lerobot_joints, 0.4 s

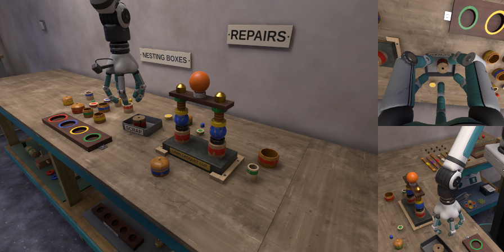R joints -32 34 105 0 40 -25, 508 277 147, 0 0 -100, 55 84 0, 60, tips 0 -38 147, 36 -12 147, 22 31 147, -22 31 147, -36 -11 146. Torso joints 786. Base. Camera 232 -396 387, 57 69 -45, 77 -64 -1
{"j1.pos": -31.6, "j2.pos": 34.4, "j3.pos": 105.2, "j4.pos": -0.1, "j5.pos": 40.1, "j6.pos": -25.0, "grip.pos": 38, "thumb_x.pos": 0.0, "thumb_y.pos": -38.3, "thumb_z.pos": 146.5, "index_x.pos": 35.9, "index_y.pos": -11.7, "index_z.pos": 146.7, "middle_x.pos": 22.0, "middle_y.pos": 30.7, "middle_z.pos": 146.8, "ring_x.pos": -22.3, "ring_y.pos": 30.7, "ring_z.pos": 146.8, "little_x.pos": -36.0, "little_y.pos": -11.4, "little_z.pos": 146.5, "t1.pos": 786.2, "forward.pos": 0.0, "left.pos": 0.0, "turn_left.pos": 0.0}

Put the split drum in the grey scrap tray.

{"j1.pos": -32.1, "j2.pos": 16.7, "j3.pos": 117.7, "j4.pos": -0.1, "j5.pos": 45.8, "j6.pos": -24.5, "grip.pos": 38, "thumb_x.pos": 0.0, "thumb_y.pos": -38.5, "thumb_z.pos": 146.5, "index_x.pos": 36.1, "index_y.pos": -12.3, "index_z.pos": 146.7, "middle_x.pos": 21.5, "middle_y.pos": 30.2, "middle_z.pos": 146.7, "ring_x.pos": -22.4, "ring_y.pos": 30.7, "ring_z.pos": 146.8, "little_x.pos": -35.2, "little_y.pos": -11.2, "little_z.pos": 146.3, "t1.pos": 786.1, "forward.pos": -0.1, "left.pos": 0.0, "turn_left.pos": 0.0}
